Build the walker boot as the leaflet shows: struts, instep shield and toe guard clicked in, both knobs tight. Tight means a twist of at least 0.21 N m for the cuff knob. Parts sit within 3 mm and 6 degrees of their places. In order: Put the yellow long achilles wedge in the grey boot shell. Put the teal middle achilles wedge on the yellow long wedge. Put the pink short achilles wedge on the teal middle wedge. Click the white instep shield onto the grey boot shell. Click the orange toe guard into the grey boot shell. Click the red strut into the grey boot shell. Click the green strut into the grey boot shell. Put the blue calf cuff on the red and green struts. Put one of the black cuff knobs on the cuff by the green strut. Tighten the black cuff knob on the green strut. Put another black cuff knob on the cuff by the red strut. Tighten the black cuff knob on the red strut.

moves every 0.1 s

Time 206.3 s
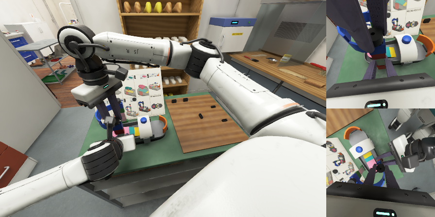C541 R454575317500600500462500407031e526522330 L453604321481570569597500526027e400560237 E465542

R500500501500558500500
R500500501500558500500
R500500501500558500500
R500500501500559500500
R500500501500559500500
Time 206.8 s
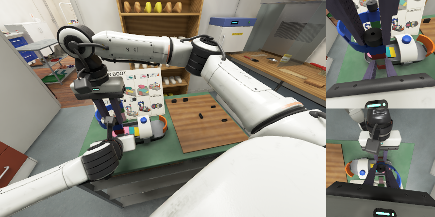C541 R454575317500600500400500502031e527520330 L453604321481570569597500526027e400560237 E465542

R500500501500558500500
R500500501500558500500
R500500501500558500500
R500500501500559501500
R500500501500559501500
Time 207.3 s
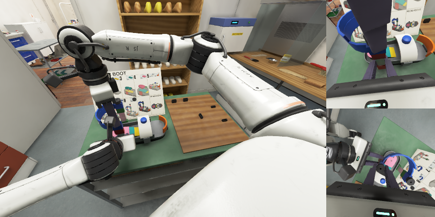C541 R454575317500600500456500590031e527518330 L453604321481570569597500526027e400560237 E465542

R500500501500558500500e502492499
R500500501501558500500
R500500501501558500500
R500500501500558500500
R500500501500559500500
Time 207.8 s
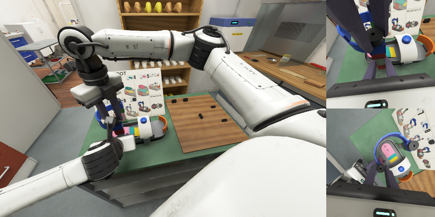C541 R454575317500600500560500580031e528515329 L453604321481570569597500526027e400560237 E465542

R500500501501559500500
R500500501501558500500
R500500501501558500500
R500500501500557500500e501490497
R500500502500545500500
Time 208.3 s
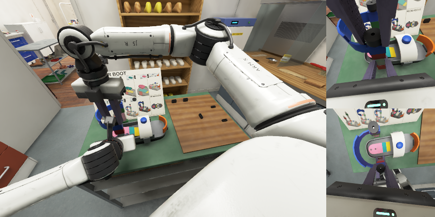C541 R454575317500600500599500487031e528511328 L453604321481570569597500526027e400560237 E465542

R500500501501530500500
R500500501501522500500
R500500501501520500500
R500500502501519500500
R500500502501520500500
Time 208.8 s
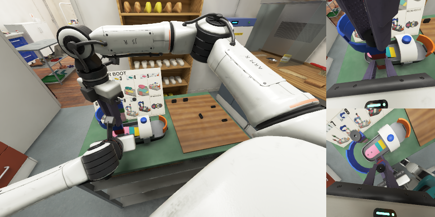C541 R454575317500600500585500448031e528509327 L453604321481570569597500526027e400560237 E465542

R500500501501532500500
R500500501501546500500
R500500501501536500500
R500500501501516500500
hold
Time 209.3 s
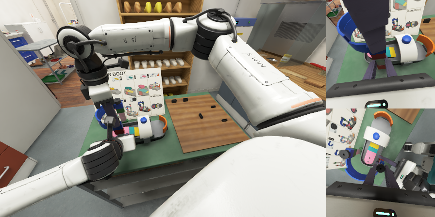C541 R454575317500600500549500413031e528507327 L453604321481570569597500526027e400560237 E465542

hold
R500500502501499500510
hold
hold
hold
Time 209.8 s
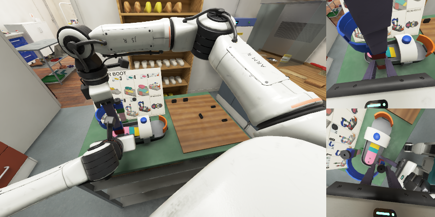C541 R454575318500600501548500413041e528506326 L453604321481569569597500526027e400560237 E465542

R500500499500498500500
R500500499500480500500
R500500499500457500500
R500500499500445500500
R500500500500442500500
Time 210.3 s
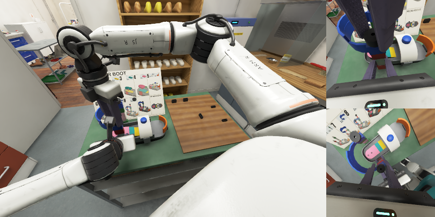C541 R454575317500600501591500459041e528509327 L453604321481569569597500526027e400560237 E465542

R500500500500442500500
R500500500500442500500
R500500500500442500500e499504501
R500500500500442500500
R500500500500442500500
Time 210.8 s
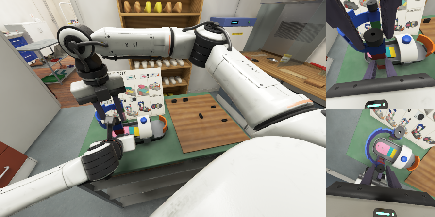C541 R454575317500600500578500562041e528512328 L453604321481569569597500526027e400560237 E465542

R500501500500441500500
R500500500500441500500
R500500500501442500500
R500500500501442500500
R500500500500442499500
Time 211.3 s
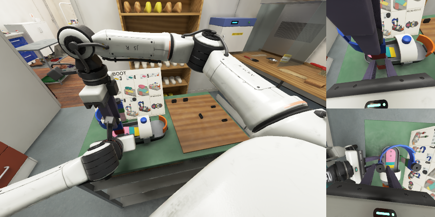C541 R454575317499600501491499600041e527516329 L453604321481569569597500526027e400560237 E465542

R500500500500442499500
R500500499500442500500
R500500500500442500500e501503501
R500500500500441499500
R500500500500441499500
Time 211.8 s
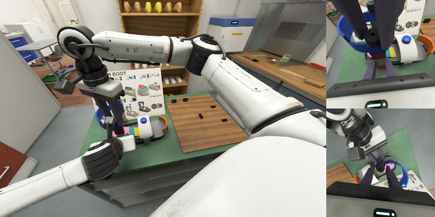C541 R453575317500600501407500537041e527519330 L453604321481569569597500526027e400560237 E465542

R500500500500442500500
R500500500500442500500
R500500500500442499500
R500500500500442499500
R500500500500442500500
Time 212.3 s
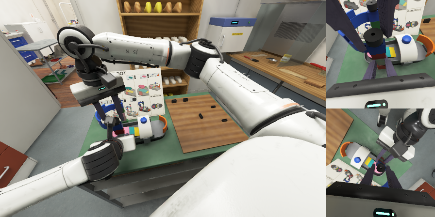C541 R453575317500600500432500426041e526522330 L453604321481569569597500526027e400560237 E465542

R501500500500441500500e500499500
R500500500500443500500
R500500500500462500500
R500500500500485500500
hold
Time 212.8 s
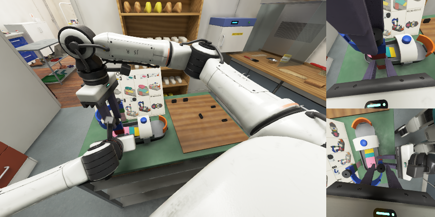C541 R453575317500600500494500400041e526522330 L453604321481569569597500526027e400560237 E465542

hold
R500500500501500500460
hold
R500500500500500500500
hold
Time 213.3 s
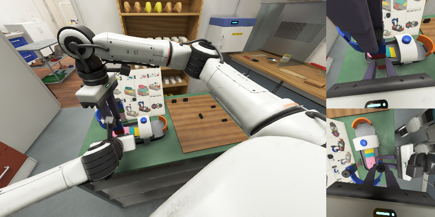C541 R453575317500600500494500400031e526522330 L453604321481570569597500526027e400560237 E465542

hold
hold
R500500501500502500500
R500500501500520500500
R500500501500543500500
R500500501500556500500
